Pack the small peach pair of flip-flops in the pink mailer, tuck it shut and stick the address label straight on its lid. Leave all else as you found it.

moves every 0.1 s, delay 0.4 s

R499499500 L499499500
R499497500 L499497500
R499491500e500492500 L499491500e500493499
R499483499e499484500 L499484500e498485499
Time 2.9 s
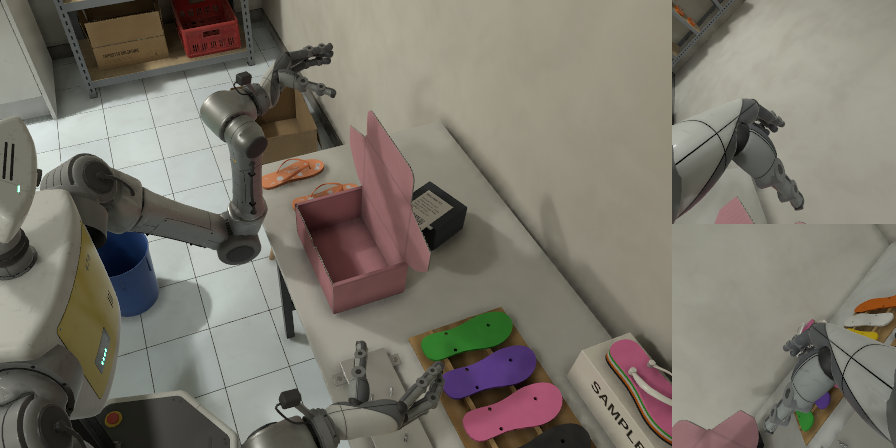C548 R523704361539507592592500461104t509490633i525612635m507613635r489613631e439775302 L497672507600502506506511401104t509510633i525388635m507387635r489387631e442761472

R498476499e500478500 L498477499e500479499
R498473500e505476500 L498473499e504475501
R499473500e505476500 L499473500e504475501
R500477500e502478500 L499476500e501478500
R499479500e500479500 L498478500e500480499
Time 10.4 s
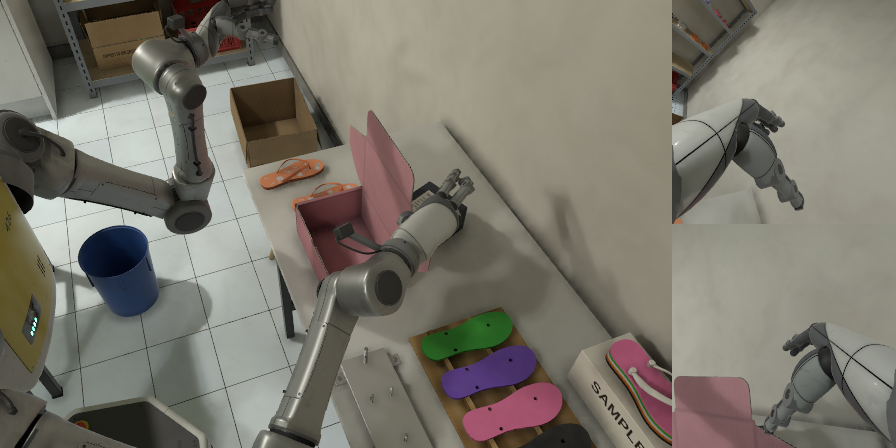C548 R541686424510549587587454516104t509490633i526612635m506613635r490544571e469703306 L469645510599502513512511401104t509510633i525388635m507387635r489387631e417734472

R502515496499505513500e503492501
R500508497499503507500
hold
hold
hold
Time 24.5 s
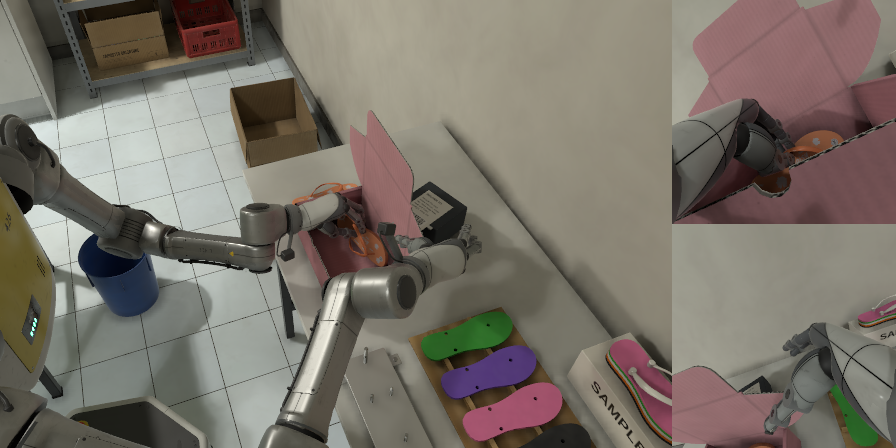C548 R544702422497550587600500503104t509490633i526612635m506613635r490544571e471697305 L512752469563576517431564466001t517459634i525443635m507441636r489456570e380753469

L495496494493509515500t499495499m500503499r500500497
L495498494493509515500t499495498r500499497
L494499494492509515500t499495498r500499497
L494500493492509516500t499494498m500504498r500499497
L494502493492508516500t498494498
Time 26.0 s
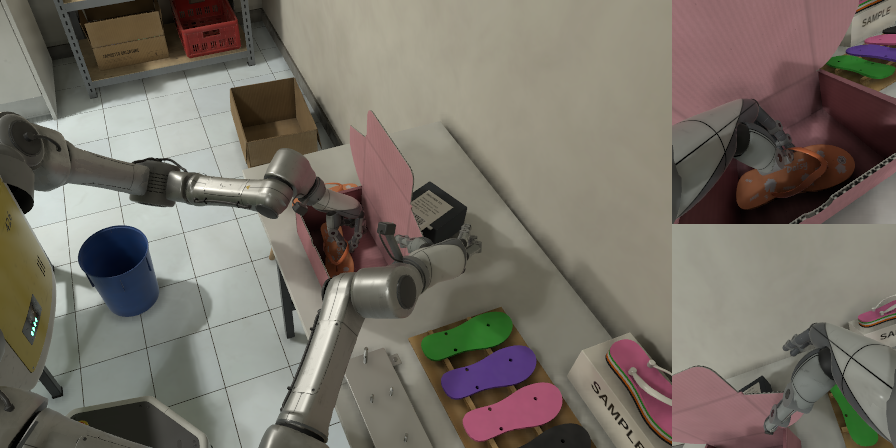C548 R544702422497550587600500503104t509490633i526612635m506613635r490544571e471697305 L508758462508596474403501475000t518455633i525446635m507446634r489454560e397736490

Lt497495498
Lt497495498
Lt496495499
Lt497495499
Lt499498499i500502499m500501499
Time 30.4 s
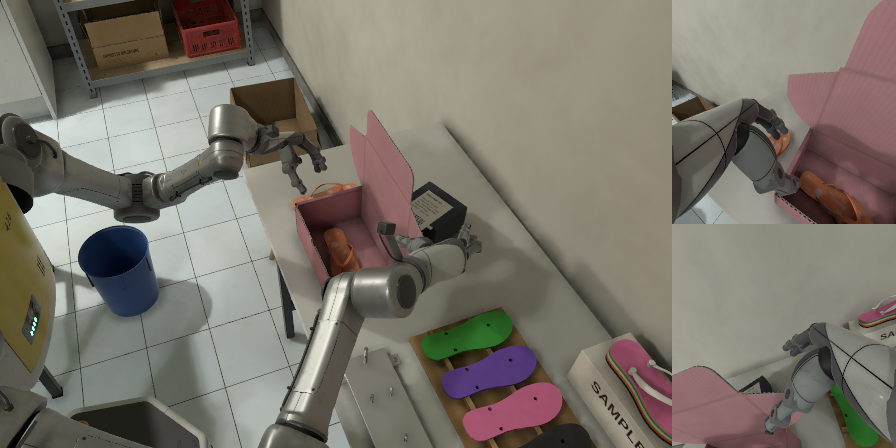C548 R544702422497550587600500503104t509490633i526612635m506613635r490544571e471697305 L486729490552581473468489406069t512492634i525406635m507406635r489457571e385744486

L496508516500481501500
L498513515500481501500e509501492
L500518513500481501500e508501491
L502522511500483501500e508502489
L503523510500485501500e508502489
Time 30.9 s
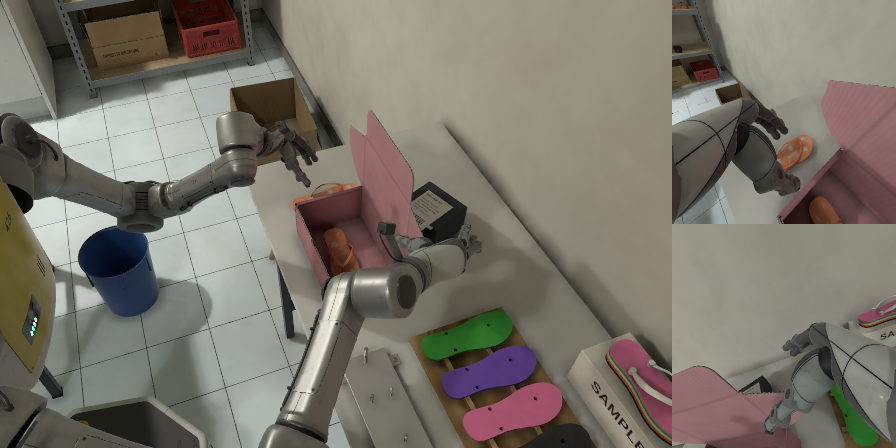C548 R544702422497550587600500503104t509490633i526612635m506613635r490544571e471697305 L484733500557581491502487401069t512492634i525406635m507406635r489457571e388746480

L503519507500488500500e507502491
L502512503500492500500
L500506501500496500500
hold
hold
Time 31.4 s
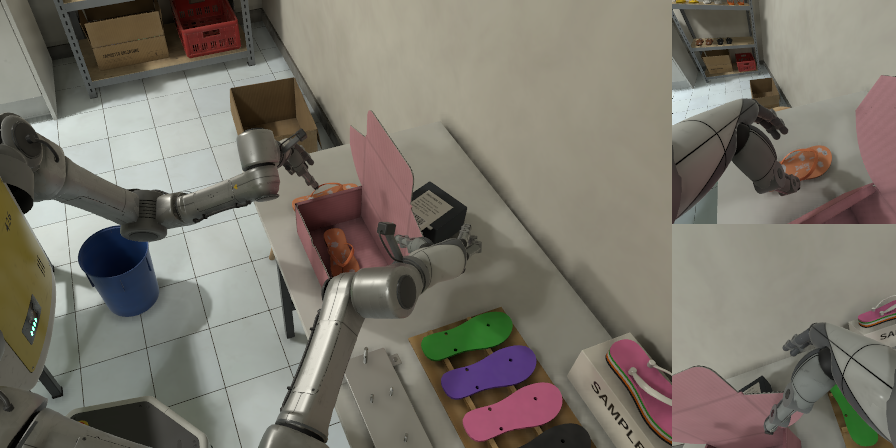C548 R544702422497550587600500503104t509490633i526612635m506613635r490544571e471697305 L486744507557582507531486406069t512492634i525406635m507406635r489457571e391747475

L508511500
L516523501t500501500i500499500m500499500
L517527501500500500500
L513524501
L508520501e501500499
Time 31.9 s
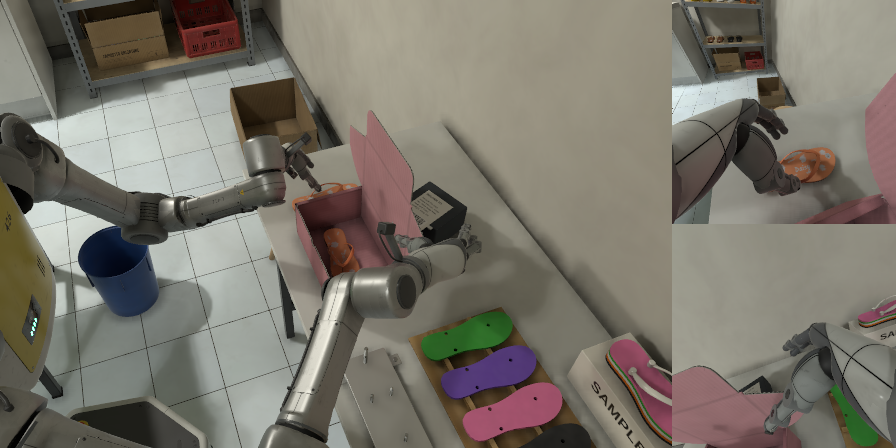C548 R544702422497550587600500503104t509490633i526612635m506613635r490544571e471697305 L487748508556582509534486407069t512492634i525406635m507406635r489457571e392748474

L504517500e499500500
L501509500
hold
L499499499
hold
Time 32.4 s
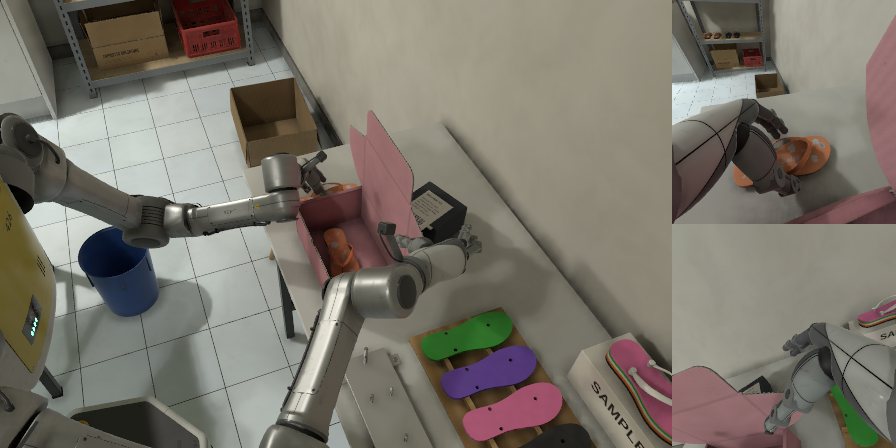C548 R544702422497550587600500503104t509490633i526612635m506613635r490544571e471697305 L494761509556582509534486407071t511493634i525406635m507406635r489457571e393748472

Lt500498500i500502500m500502500
Lt501494500i500505500m500505500
Lt501491500i500509500m500509500
Lt502489500i500510500m500510500
L499499500t502489500i500511500m500511500
Lt500499500i500511500m500504500
Li500500499m500501500
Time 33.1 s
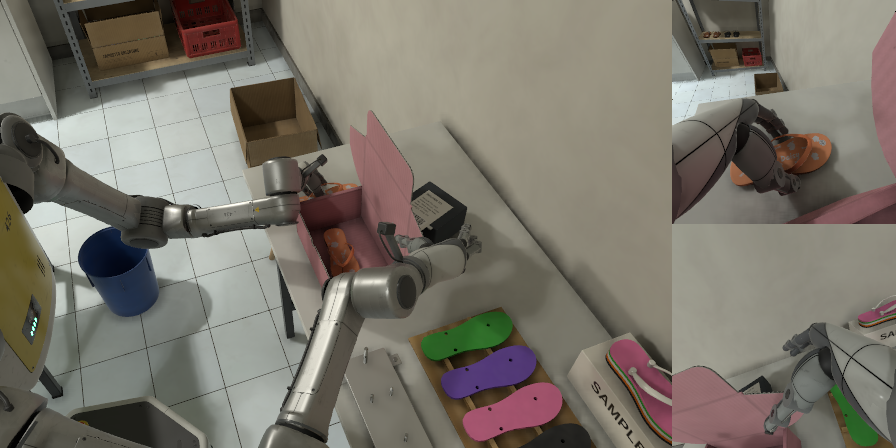C548 R544702422497550587600500503104t509490633i526612635m506613635r490544571e471697305 L494761508556582509534486407061t512488634i525410635m507410635r489457571e392748472

Lt500493499i500500499m500502499r500500499
Lt501486499i500500499m500503499r500500497
Lt501486499i500503500m500505499
L499496499t501487499i499506500m500508499r500500497
L497483498t501488498i499508499m500509498r500500497
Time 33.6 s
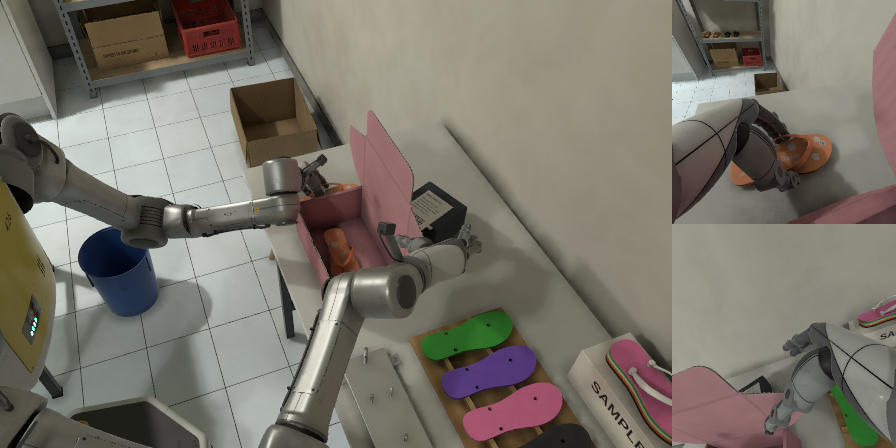C548 R544702422497550587600500503104t509490633i526612635m506613635r490544571e471697305 L494762509556582509534486407052t513485634i526418635m507415636r489457571e392748472

L495470498500501500500t500488498i499508499m499510498r500500497
L493466497500505500500t500488498r500500497
L491469496500509500500t500488498r500499497e498496513
L489473496501513500500t500488498m500507498r500499497e490497516
L488475495501516499500t500488498r500499497e486497517
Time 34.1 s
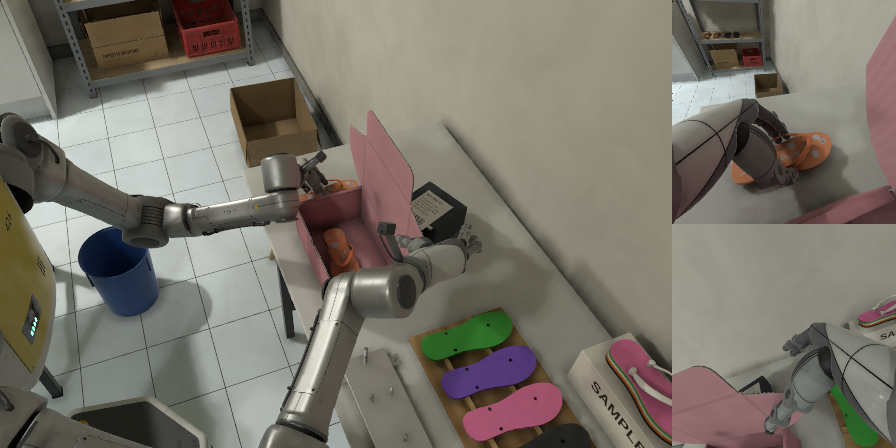C548 R544702422497550587600500503104t509490633i526612635m506613635r490544571e471697305 L493755508557582508534486407047t513481634i525420635m507417635r489456566e393747472

L487476495501518499500t500488499i500504500
L487477494501519500500t500489499r500499498
L489478492501519500500t500489499
L492480491501518499500t500489498r500499499
L495483489501518499500t500487498i500506499m500509498r500499499
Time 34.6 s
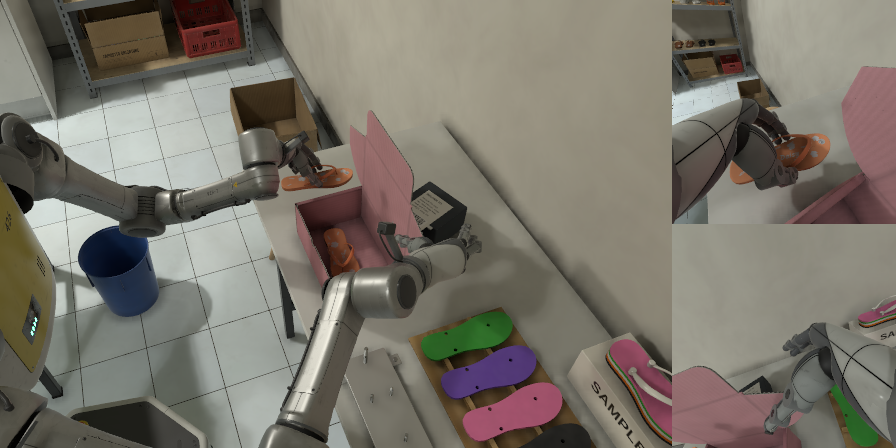C548 R544702422497550587600500503104t509490633i526612635m506613635r490544571e471697305 L488741505558582495510487401044t514480634i525421635m507418635r489455562e388746480

L498485487501518500500t500487498
L501488485501518500500t499488498
L505491483500518499500t499488498e498493512
L508493481500519499500t499487498
L510495480501518499500t499487498
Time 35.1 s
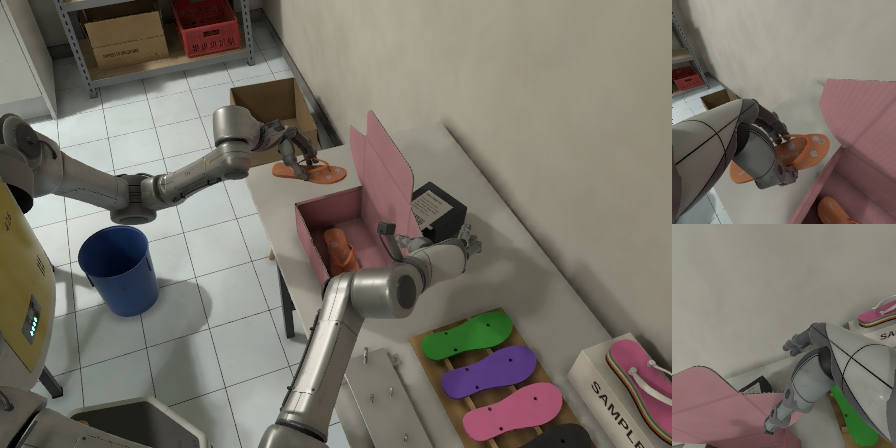C548 R544702422497550587600500503104t509490633i526612635m506613635r490544571e471697305 L484732500553582478476490403043t514479634i526422635m507418635r489454560e382744488

L511496478501518499500t499487498
L511496478501518499500t499488498
L512497477501518499500t499488498
L513498476500518499500t499488498
L516499474500518500500t499488498
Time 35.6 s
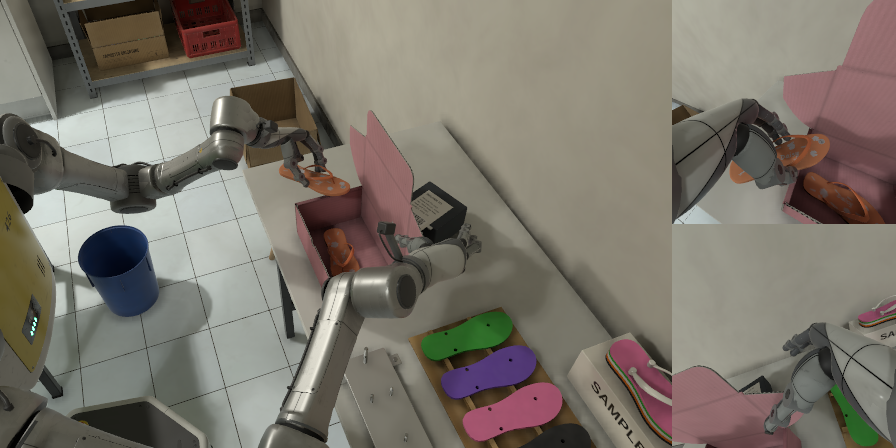C548 R544702422497550587600500503104t509490633i526612635m506613635r490544571e471697305 L488729489544582463445492417042t514479634i526422635m507419635r489454560e382741492

L519500471501519500500t499488498
L522503467501519499500t499488498
L523505464501518499500t499488498
L522506466500515499500t499488498
L519505471500513499500t499488498m500507499
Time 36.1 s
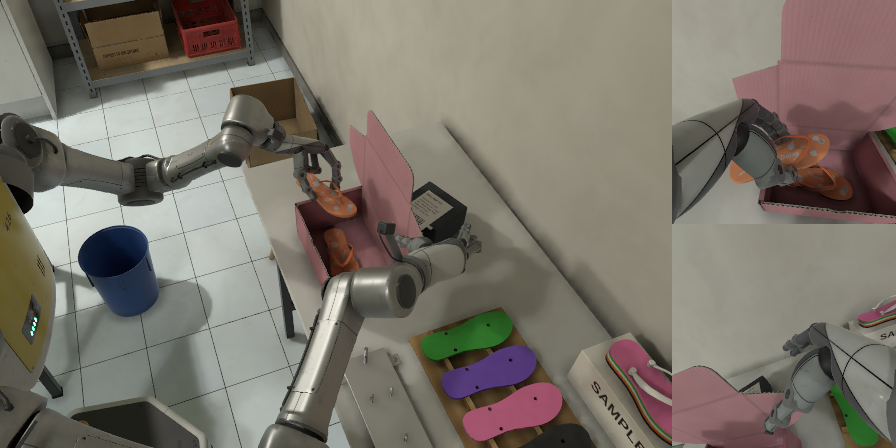C548 R544702422497550587600500503104t509490633i526612635m506613635r490544571e471697305 L496729475529583452420493440042t514479634i526423635m507419635r489454560e388737494

L513503479500509499500t498488498
L508501487500506499500t498488498
L503500494t498488498
Lt498488498
Lt498488498
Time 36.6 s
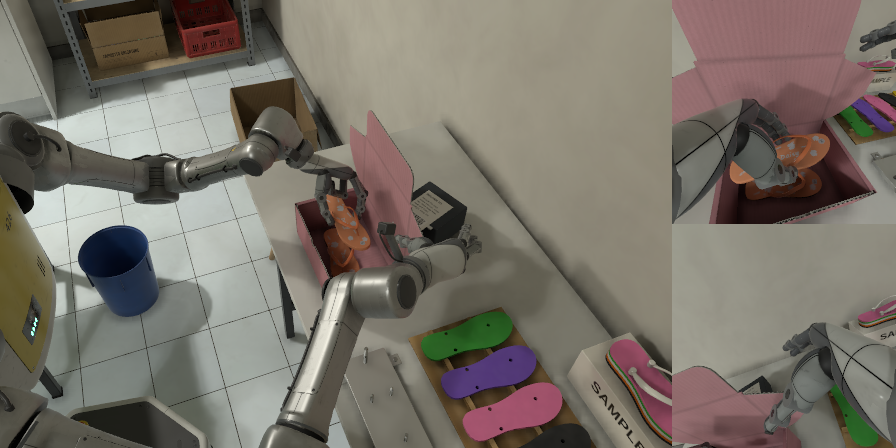C548 R544702422497550587600500503104t509490633i526612635m506613635r490544571e471697305 L506732459516583446407494463042t514479634i526423635m507419635r489454560e398734492

Lt498488498
Lt498488498
Lt498488498
Lt498488498
Lt498488498
Lt498488498
Lt498488498
Lt498488498
Lt498488498
L499509499t498488498
L499525500t498488498
L499535500t498488498
L499537500t498488498m500508498
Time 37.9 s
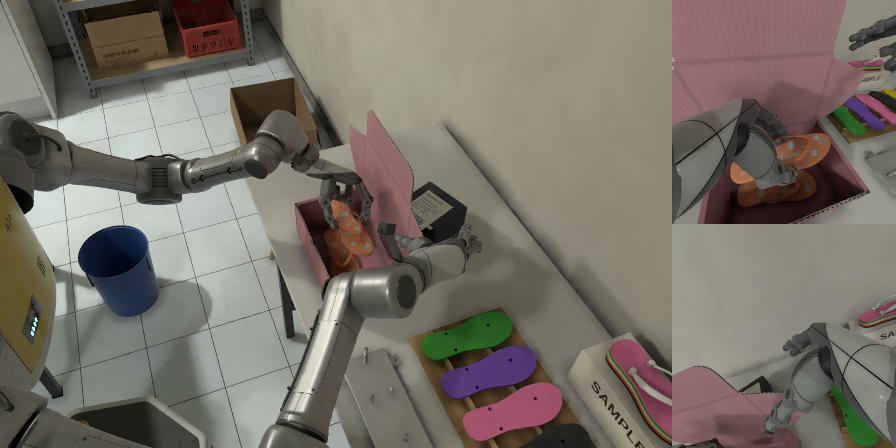C548 R544702422497550587600500503104t509490633i526612635m506613635r490544571e471697305 L507732458515583446406495465042t514479634i526423635m507419636r489454560e399734491

L499533500t497488498
L499525500t497488498
L498515499t497488498
Lt497488498
L499500499t497487498i499505500m499509498
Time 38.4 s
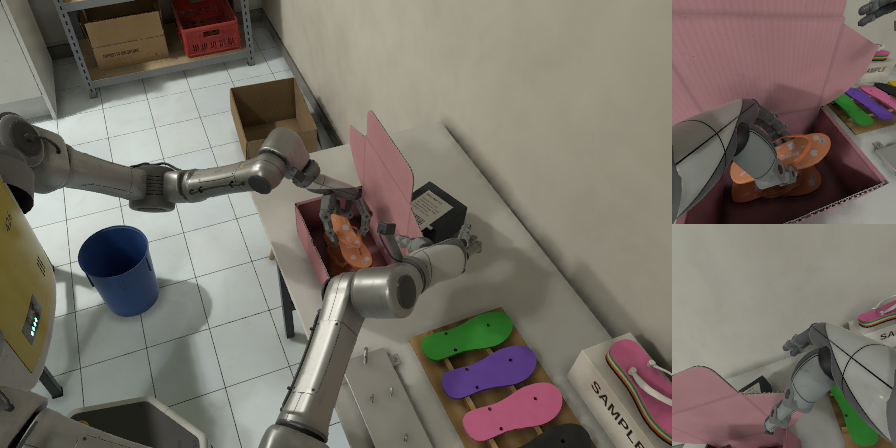C548 R544702422497550587600500503104t509490633i526612635m506613635r490544571e471697305 L507747458515583446406495466042t514479634i526423635m508419636r489454560e393740488

Lt497488497i499506499
Lt497488497
R498499499t501505501i500496501m500496500 Lt498494499i500503499m500503499
R497499498t501509501i500493501m500493500 Lt500500501i500499500m501500500
R497499497t502511500i500490500m500490500 Lt500501500m500499500
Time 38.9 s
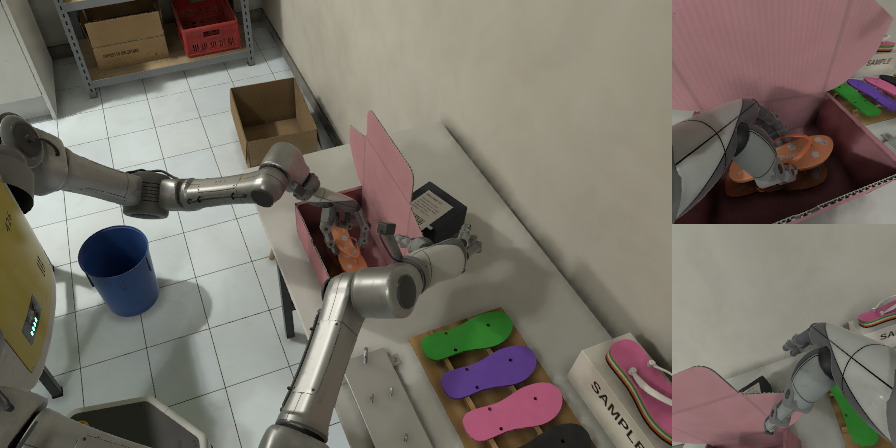C548 R544702422497550587600500503104t509490633i526612635m506613635r490544571e471697305 L506753458515583446406495465038t514476634i526423635m507421635r489454560e392741487

Rt502510500i500490500m500489500 L499498499i500498500m500499500
Rt502509500i500491499m500489500 L499497500t500500499m500499500
Rt502510500i500490500m500489500 Lt500501500i500498500m500499500
Rt501505500i500496500m500495500 Lt499504500i500495500m500495500r500500501
Rt501504500i500496500m500495500 L499498499t498509500i500489500m500490499r500502505
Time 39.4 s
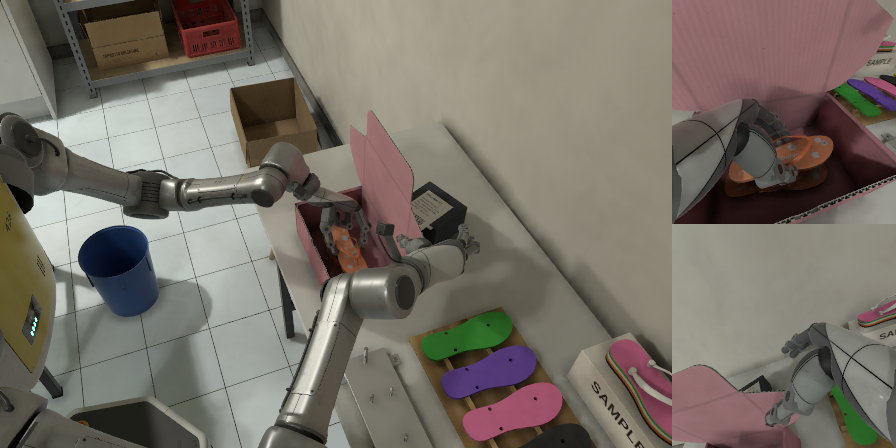C548 R543702421497550587600500503087t510500634i526603636m506604635r490544571e471698304 L507753458516583446406495465041t514479634i526422635m508420635r489454560e392741487

Rm500499500 L499492500t498513500i500488500m499489500r500503507
Rt500510500i500494500m500495500r500500498 L498483501i500490500m499491500r500503507
Rt500502500i500498500m500498500r499500500 L497471504t499505500r500501506
Rt500505500i500497500m500497500 L495459508499500500500r500500504
Rt499497500i500501500m501500500r500500501 L492453514498498498500
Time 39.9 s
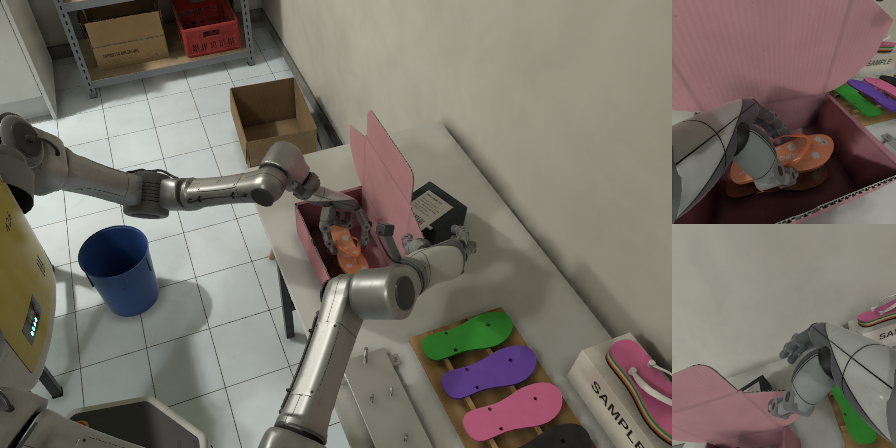C548 R543702421497550587600500503066t512510634i526593636m506592635r490544571e471698304 L506752458515583446406495465055t513485634i526414635m508413635r489455563e392741487

L488453520495496496500r500500502
Ri500501500 L484455525493494495500r500500501
L482458528492494495500
L484462531492494494500
L487466535492493494500
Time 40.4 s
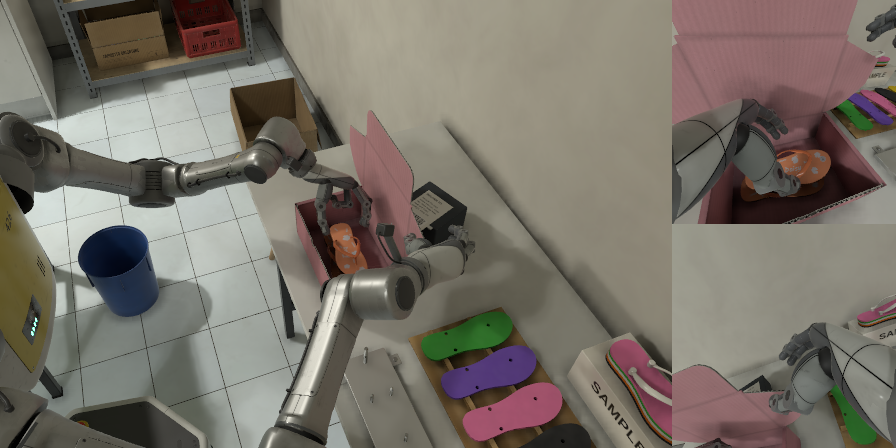C548 R543702421497550587600500503059t513514634i526589635m507589635r489544571e471698304 L504733463519581445407496463069t512492634i526407635m507406635r489457570e393735494

L489470539492493494500
L492474542492493494500
L494477545492493494500
L497479544492494494500
L504483540493494495500
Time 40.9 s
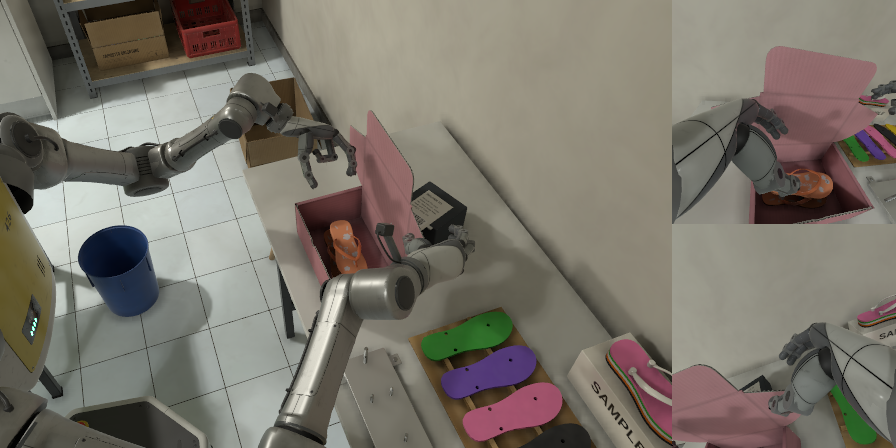C548 R543702421497550587600500503061t512513634i526590635m507589635r489544571e471698304 L497713480534570437412499452069t512492634i526407635m507406635r489457571e387733500

L514490534494494496500
L522496527495495496500
L525501521497496497500
L521502514498497498500
L514501508
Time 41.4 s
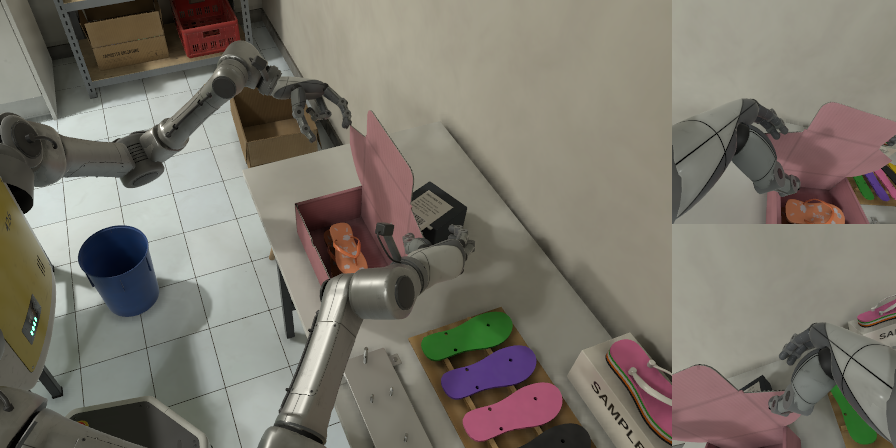C548 R543702421497550587600500503061t512513634i526590635m507589635r489544571e471698304 L498702503548556432418500442069t512492634i526407635m507406635r489457571e386729505

L506500503500498499500
hold
L500499498
hold
hold
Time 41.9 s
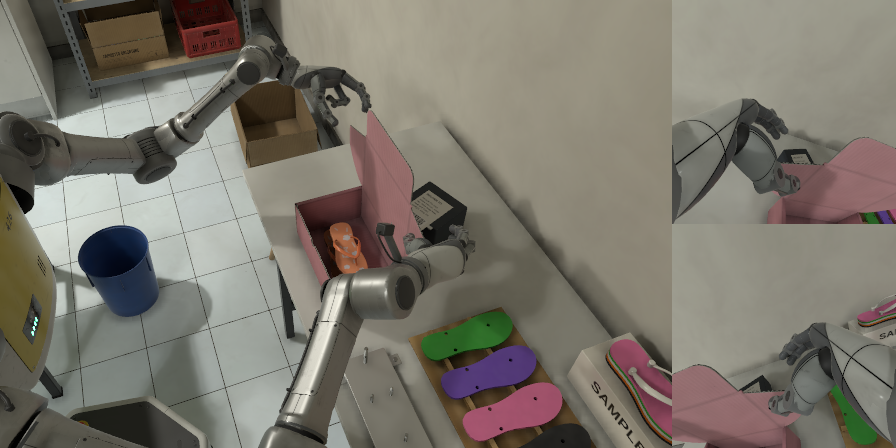C548 R543702421497550587600500503061t512513634i526590635m507589635r489544571e471698304 L509702512553550432421500439069t512492634i526407635m507406635r489457571e392726504

hold
hold
R498498498 L499498498
hold
L499498498
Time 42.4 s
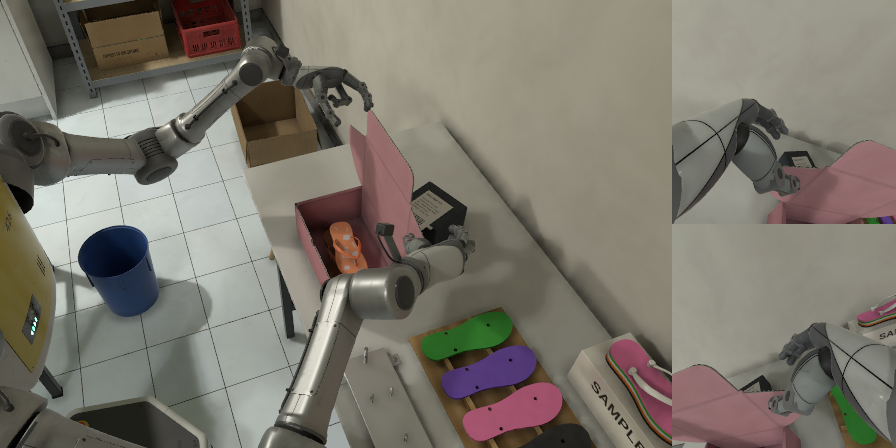C548 R543702421497550587600500503061t512513634i526590635m507589635r489544571e471698304 L509702512554550432422500438069t512492634i526407635m507406635r489457571e392727503

hold
hold
R498502500t501503500i500497500m500496500 L499502497t501496500i500504500m500503500
R497506502t501507500i500493500m500493500 L500506495t501492500i500508500m500507500
R497508502t502510500i500490500m500490500 L501508494t502490500i500511500m500510500
R498508502t502511500i500489500m500489500 L501508495t502489500i500511500m500511500
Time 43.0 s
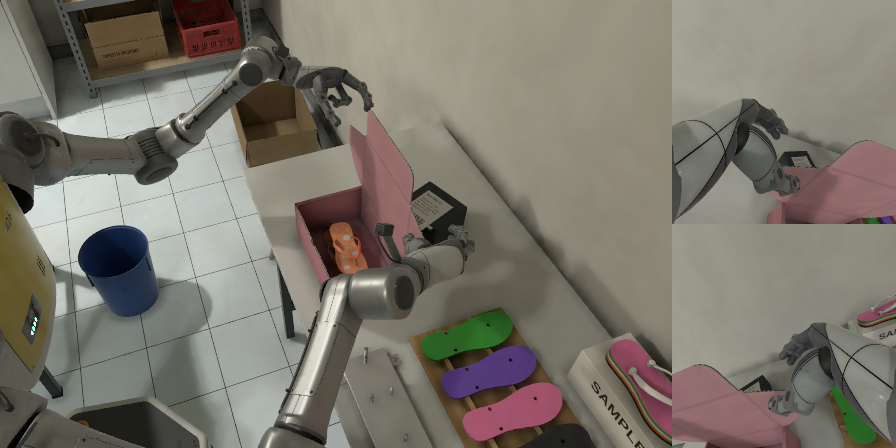C548 R543702421497550587600500503061t512513634i526590635m507589635r489544571e471698304 L509702512554550432422500438069t512492634i526407635m507406635r489457571e393727503

R498508502t502510500i500489500m500489500 L500507495t502490500i500511500m500511500
R498508503t501509500i500495500m500495500 L500507495t501491500i500511500m500511500
R498508502t500502500i500494500m500495500 L500508495t501491500i500504500m500510500
R498508502t500503500 L501508495t501493500i500504500m500505500
R497508502t500502499m499497499 L501507494t500498500i500503500m500503500
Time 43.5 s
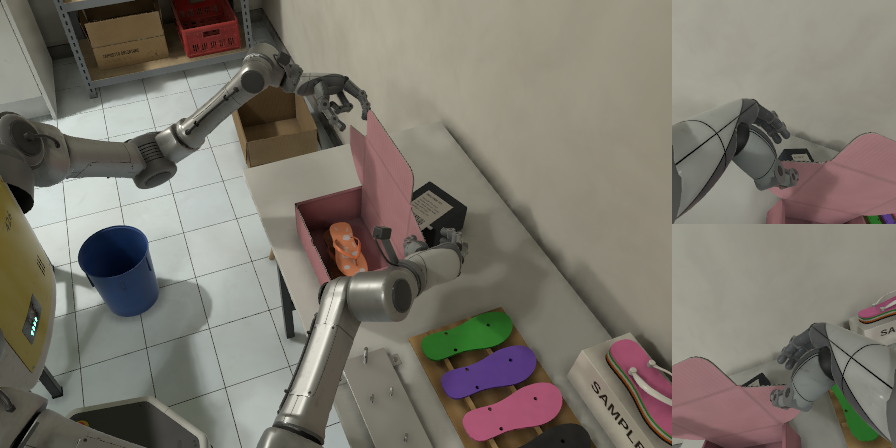C548 R542706423497550587600500504035t514525634i526577636m507576635r489544571e470701305 L510706510554550432422500438043t514479634i526421635m507419635r489457571e392729501

R497507503t501509498i499495499m499495498r500500498 L501507494t500498500
R497507503t500501500i500499500m500499500r500500501 L500507495t500497499m500504499
R498508502t500502500i500498499m500499500r500499500 L500508495t500501500m500501500
R498508502t499497501i500502500m500502501r500500501 L500508495t499500500
R498507502 L500507495t500495499i499503499m500502499r500500499
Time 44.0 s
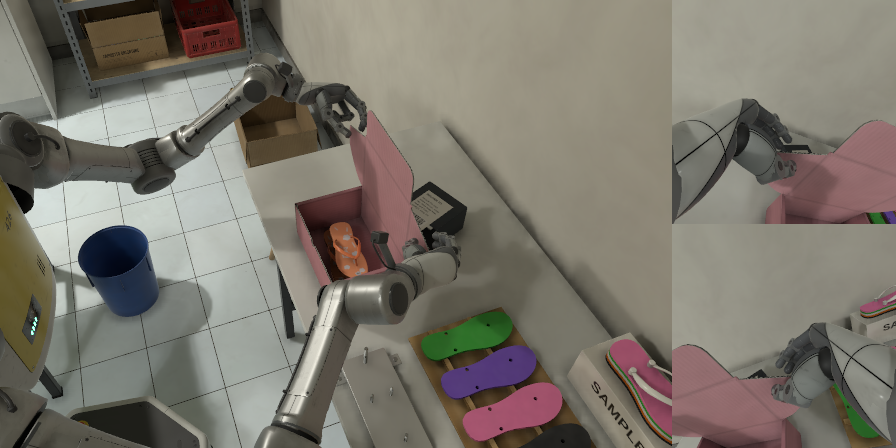C548 R542711425497550587600500504022t515532633i526570635m507570635r489544571e468704307 L511711508554550432422500438026t515471634i526429635m507428635r489457571e391732499

R498504501 L500504496t500501500i500500501m500499500r500499500
Lt500499500i500501500m500501500r500499500
Lt500502501i500499500m500498501r500500501
hold
Rt500501500m500499500 Li500502500m500501500
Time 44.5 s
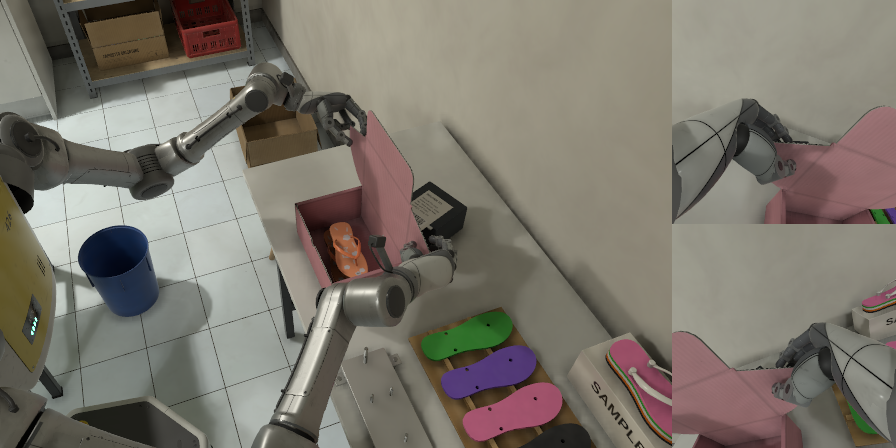C548 R541715427497550587600500504023t515531634i525570635m506570635r489544571e467707309 L511715506554550432422500438020t516467633i525431635m507431634r489457571e390734497

Rt501504500i500496500m500496500 Lt500497500i500503500m500505500
Lt501495500i500504500
Rt501504500m500495500 Li500504500m500505500
Rt501503500i500496500m500495500 Lt501496500i500504500m500505500
Rt500503500i500496500m500495500 Lt501497500i500504500m500505500
Rt500503500m500495500 Lt501497500i500504500m500505500
Rt500503500i500496500m500495500 Lt501497500i500504500m500505500
Rt501503500i500496500m500495500 Lt501497500i500504500m500505500
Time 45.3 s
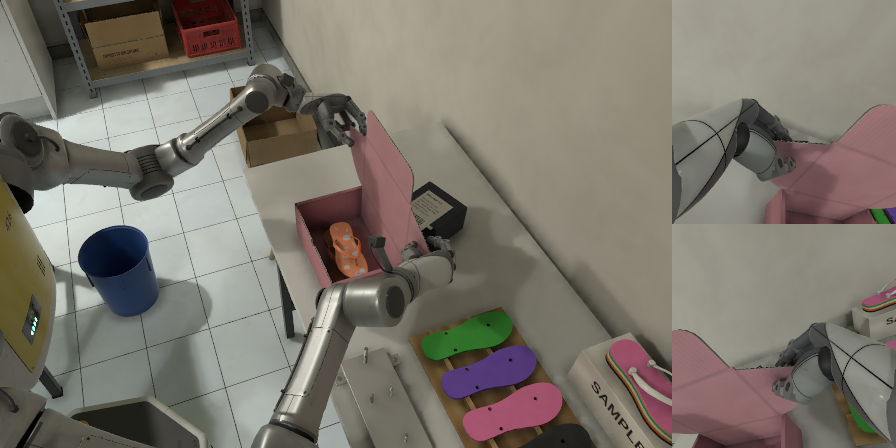C548 R541715426497550587600500503014t516536634i525566635m506565635r489544571e467707309 L511715506554550432422500438014t516465634i525435635m507435635r489456572e390734497

Rt501503500i500496500m500495500 Lt500497500i500504500m500505499
Rt500499500i500496500m501500500 Lt500499500i500505500m500500499
Ri500496500m500500499 Lt500496499i500502499m500503498
Rt500502500i501500500m500498499 Lt502484494i498506497m499509495r500500497
Rt501514496i499496498m499492497r500500499 Lt503473488i497510494m499515492
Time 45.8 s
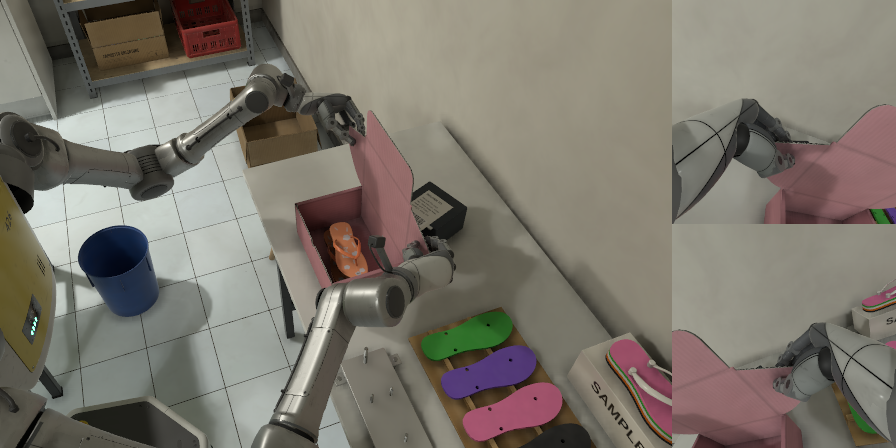C548 R541715426497550587600500503004t517539634i525560635m507559636r489544571e467707309 L511715506554550432422500438003t517461634i525441635m507442636r489456572e390734497

Rt503525490i498491495m499487493r500500497 Lt503470486i497512494m499516491r500500497
Rt504531486i497487494m498483491 Lt503472487r500500497
R498499498500501500500t503529486m498483490r500500497 L498498498500499500500t503473487r500500497
R493499498500506500500t503529487m497483491r500500497 L494499496500494500500t503472487r500500497
R488499498500511500500t503529486r500500497 L490499493500488500500t502472487r500500497
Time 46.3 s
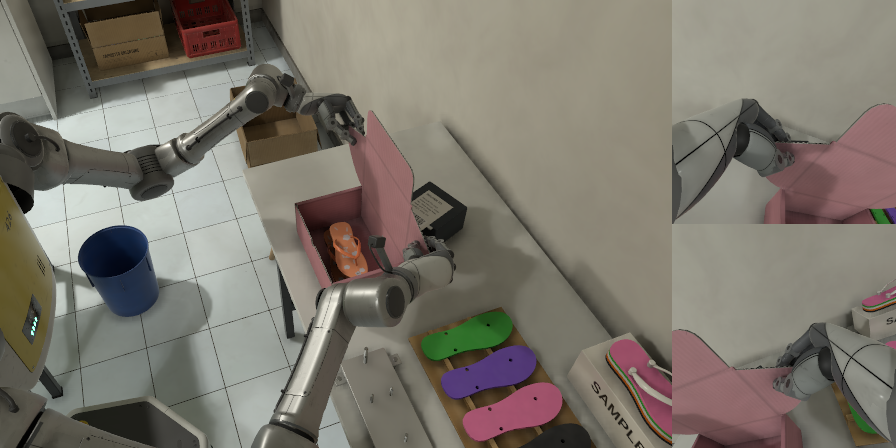C548 R541715427497550587600500503000t517541634i525556635m507558636r489544571e467707309 L511716506554550432422500438000t517458633i524444634m508443635r489456569e390734497

R485500499500515500500t503528487r500500497e486525513 L488499491500485500500t502472487m504515492r500499497
R484499501501516500500t503528486r500501497 L489500489500484500500t502472487r500499497
R483499503501516500500t503528486r500501497 L490500486499483500500t501472487r500499497
R482500504501516500500t503528487r500501497 L491499484499484500500t501473487
R481500506500515500500t503527487 L491499481500485500500t501474487i497513494r500499498
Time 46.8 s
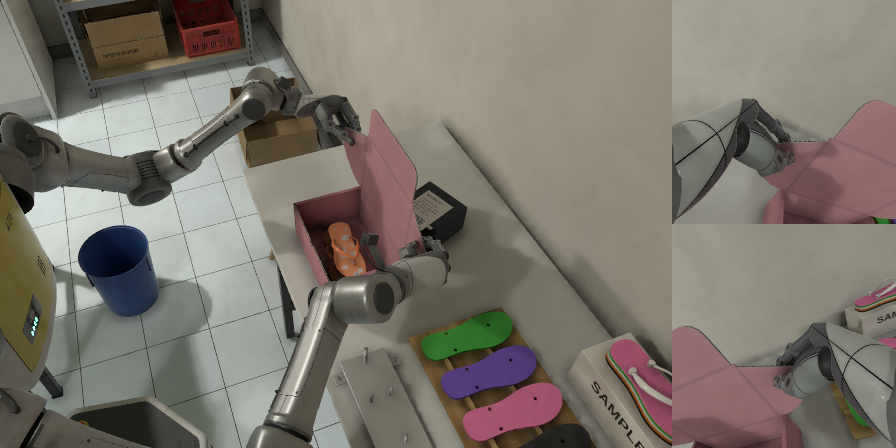C548 R538715426507550586600500493000t517543633i526556634m508557636r489544566e463715312 L509715505561550439429500429000t517458633i524445634m501444635r489456565e388739491

R480500509500514500500t503527487m497483490r500501498 L492499479500486500500t500474488
R479500512501514500500t503528487e490511530 L494500477500486500500t500474488m499514492r500498499
R480500515501514500500t503528487i496487494r500502499 L496500476499486500500t500474488
R482500518500514500500t503528487m497485492 L499500475499486500500t500473487m500513493e510506471
R484500519500513500500t503529486m497486492 L503501475500488501500t500472487e508502483
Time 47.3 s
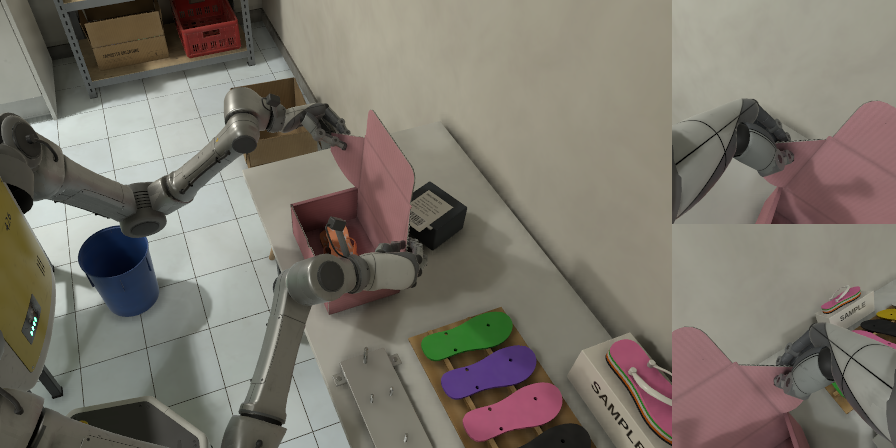C548 R531715426531550581593500464000t517543633i526556634m508556635r489545562e456726323 L504715500576550459453501412000t517457633i524443634m507444635r489455561e388749474

R487501520500509500500t503530486 L505501478500492501500t500472487i499515494e507500491
R491501519500504500500t503530486i496487494m500487493 L507501480499496500500t499473487i499514494e507499495
R493501517500500501500t503530486m501486492 L509501482499499500500t503472487e505498501
R494500515500498501500t503529486 L509500484t503472487i497517493e503497505
Rt503528486i496482493 L507500486t503473487e502498504
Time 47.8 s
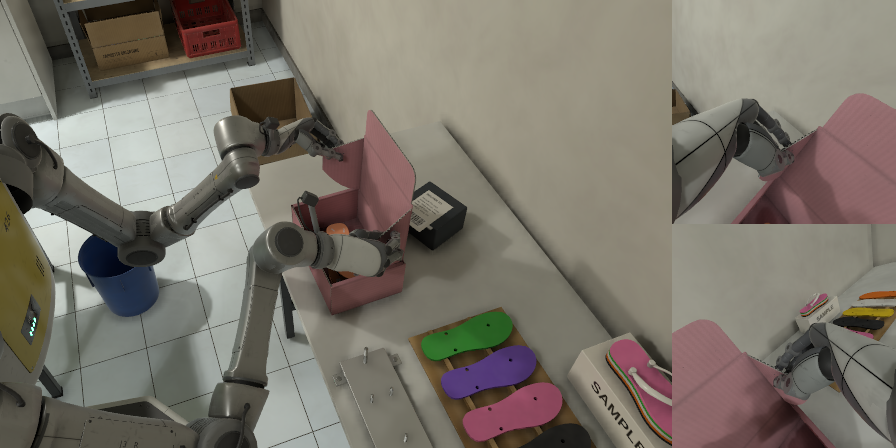C548 R524715432552550570581500441000t517542634i526558635m505555634r489547560e451728339 L502715491584550481477501403000t517457633i523441635m502445634r489453560e392752462

Rt503527486m499481490 Lt503474487e501499503
Rt503527487 Lt503474488
R495500509t503527487 Lt503474488
Rt503527487 Lt503474488
R494501509t503527487 L505501490t503474488
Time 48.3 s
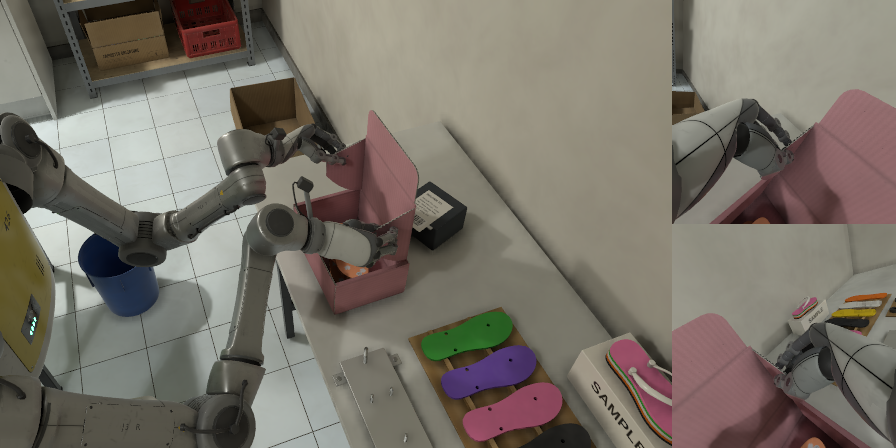C548 R523715435556551565576499435001t518545633i526563636m507560636r489547560e451727344 L503715488585550487484501401000t518456633i524437636m501442635r489453560e393751462

R490503508t503527487 L501504487t503474487
R485507507t503527487 L496507485t503474487
R482511505t503527487 L493511483t503474487e485505503
R481515504t503527487 L491515484t503475488e481506505
R480518502t503526487 L489519486t502475488e478507502
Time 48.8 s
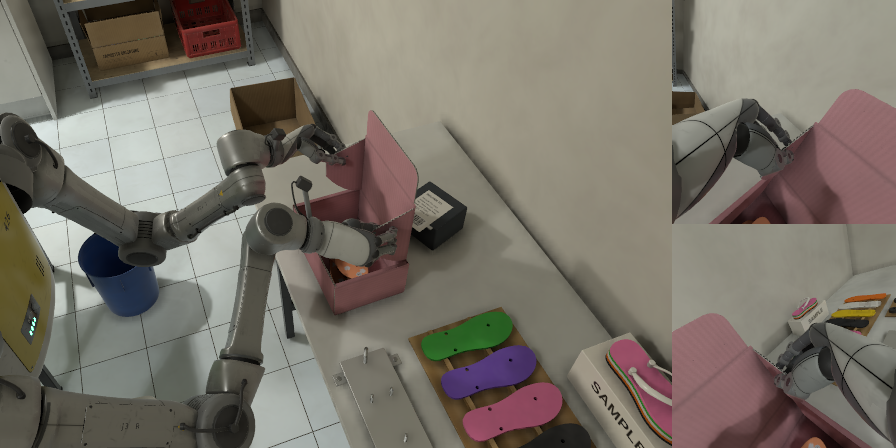C548 R522715435557550565576498435001t518545633i526563636m506561636r489547560e450728344 L502715488585550487484502401000t518455633i524437636m501442635r489453560e392752462

R481522500t503526487 L488522488t502475488m505518490e475506505
R482525498t503526487 L488525490t502475488e472505506
R485527497t503526487 L488527493t502475488e473505502
R487528497t503526487 L490528495t502475488m501521489e474505498
R490528497t503526487 L491528496t503475488i497520492m500521488e476505497
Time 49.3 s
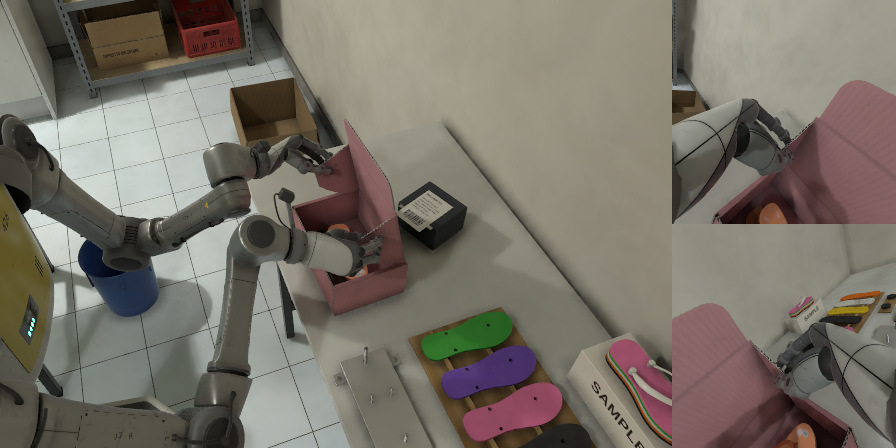C548 R514721432557549566576498435002t518545632i527566637m507562637r489547560e445734340 L494721484586549487484502401001t518455632i525435637m501440637r489453560e381755462

R493525498t503527487 L494525496t503474487e481503498
R494521499t503528487i496481493m499482491 L495519496t504473487i497518493m496522487e486502500
R496516501t503528487i496482493 L497514497t504472487m496521488e490500503
R497512501t503528487 L499511497e494500505
Rt503529486 Le497499506
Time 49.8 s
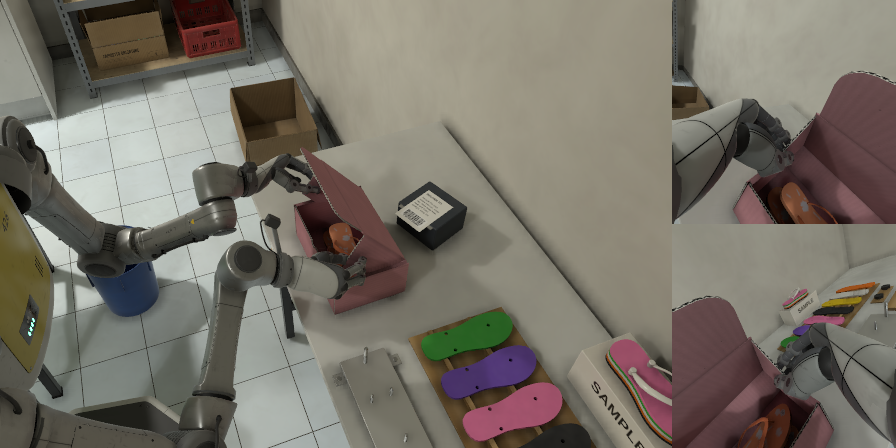C548 R508733429556549567578499437001t518544633i526563636m506560637r489547560e439740333 L488733483586549486483502401003t517457633i527437636m509439637r489453560e368759459

Rt503529486
Rt503529486 L501502498
Rt503529486 Lt507471486i496516494
Rt502522490i497487495m499486493 Lt505478491i497512496m497516492
R500502502t501508498i499495499m500495498 L501501498t502492498i499504499m499506498
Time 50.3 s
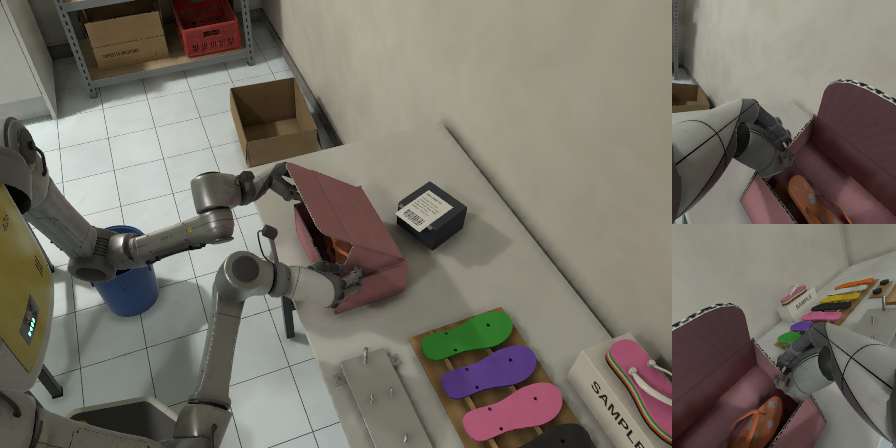C548 R507737429555549567578499437001t517543633i526562636m507560637r489547560e438742332 L487737482586549486483502402003t517458633i527437636m509439637r489453560e365759458

R500501502t500499500i500501500m500501500 L501500499t500501500i500499500m501500500
R500500501500497501500 L501499499m501499500
R501498500500497501500i500501500m500501500 L500498499t500501500m501499500
Rt500500499m500501500 L499497498i500500499m500499500
R500497499500498500500t500498500i500502500m500504500 L499496498t500502499i500498499m500497499
R500497499t499492500i499506499m499508499r500499503 L499496499t499508500i499494499m500492499r500501503
R500497498t498486501i499509498m500510499r500497506 L499497500t498512501i498492499m499488499r500503506
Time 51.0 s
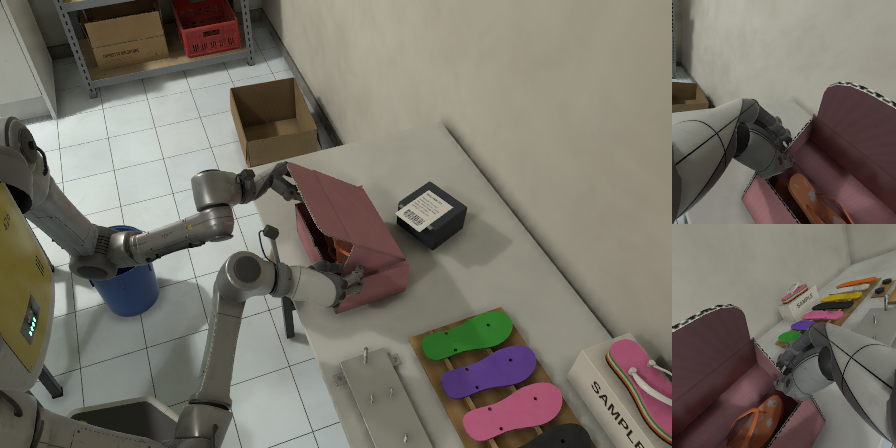C548 R508737429553550568579499439006t517541634i526565637m507561637r489547560e438742331 L487737482585550483481500402007t517460633i528434637m509438637r489453560e365759459

R500496498501499500500t498486501i499510499m500511499r500497507 L499497500t498514501i498489499m499488499r500503507
R499496497t498488500i500509499m500510499r500498507 L497496499t498514501i499491500m498489499r500502507
R490497494500499500500t499493500i500505500m500507499r500499505e500501494 L489496495t498513500i500491500m499490499r500501505
R479496491t500497500e495504491 L480496491t498513500i500491500m499490500
R472495488r500500502e491507491 L473495489i500492500m500492500r500500502
